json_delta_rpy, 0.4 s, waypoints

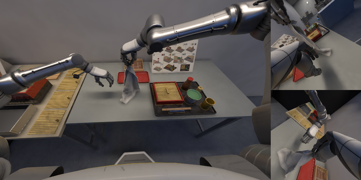R 614 9 1123, 23 2 -97, 16 99 6, 1, tips 17 43 133, 25 60 135, 6 60 135, -11 54 131. L 602 182 955, 1 -9 -100, -1 100 -9, 41, tips 14 -23 134, 25 -79 136, 6 -80 135, -11 -81 131. Base. Head -3 50. Camera 134 -3 1451, 64 -3 -77, -5 -100 0

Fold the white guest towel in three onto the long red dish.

{"right": {"position": {"x": 3.9, "y": 5.4, "z": 2.6}, "rotation": {"roll": -0.1, "pitch": -0.3, "yaw": -1.6}, "grip": 0.00, "thumb": {"thumb_x": 1.0, "thumb_y": 15.0, "thumb_z": -5.4}, "index": {"index_x": -1.9, "index_y": -10.5, "index_z": -4.4}, "middle": {"middle_x": -0.2, "middle_y": -5.1, "middle_z": -2.3}, "ring": {"ring_x": 0.0, "ring_y": -0.1, "ring_z": 0.0}}, "left": {"position": {"x": 3.8, "y": 7.6, "z": 5.4}, "rotation": {"roll": -0.3, "pitch": -4.0, "yaw": 10.3}, "grip": 0.34, "thumb": {"thumb_x": 0.4, "thumb_y": -5.2, "thumb_z": -0.8}, "index": {"index_x": -0.3, "index_y": 4.2, "index_z": -0.8}, "middle": {"middle_x": 0.1, "middle_y": 1.3, "middle_z": 0.0}, "ring": {"ring_x": 0.0, "ring_y": 3.1, "ring_z": 0.0}}, "base": {"forward": -0.9, "left": -0.4, "turn_left": 0.0}, "head": {"pan": 0.1, "tilt": 0.0}}
